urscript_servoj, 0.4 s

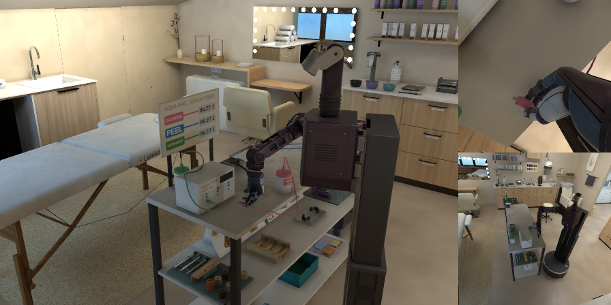R joints 41 70 -74 117 72 -59 157, 363 -207 915, 24 74 -62, -30 -56 -78, 7, tips 11 26 105, 21 47 106, 6 46 106, -8 36 47, -18 35 42. Torso joints 786. Base. Camera 0 1270 1713, 26 -90 -35, -96 -28 0
servoj([0.7127, 1.2260, -1.2914, 2.0393, 1.2492, -1.0300, 2.7473])
rq_move(231)
set_thumb([0.011, 0.026, 0.105])
set_index([0.021, 0.047, 0.106])
set_middle([0.006, 0.046, 0.106])
set_ring([-0.008, 0.036, 0.047])
set_little([-0.018, 0.035, 0.042])
set_torso([0.786])
set_base([0.000, 0.000, 0.0000])

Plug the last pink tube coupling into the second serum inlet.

servoj([0.7527, 1.2171, -1.3344, 2.0178, 1.2499, -1.0322, 2.8400])
rq_move(255)
set_thumb([0.014, 0.043, 0.100])
set_index([0.018, 0.037, 0.102])
set_middle([0.005, 0.038, 0.102])
set_ring([-0.008, 0.037, 0.047])
set_little([-0.018, 0.034, 0.043])
